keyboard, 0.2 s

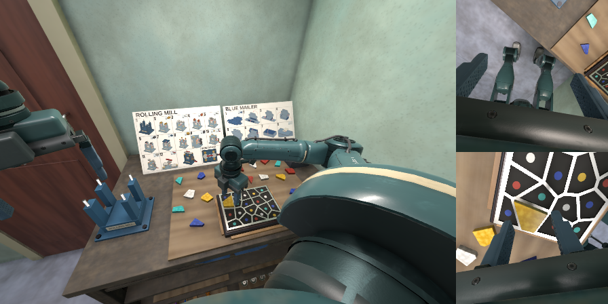R 9 449 361, 0 100 1, 72 0 -70, 49. L -286 197 174, 0 100 0, 75 0 66, 110. Base. Head -41 35. Camera 533, 0 57 82, 100 0 0

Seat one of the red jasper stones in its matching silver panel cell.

R> d16 r33 w25 q11
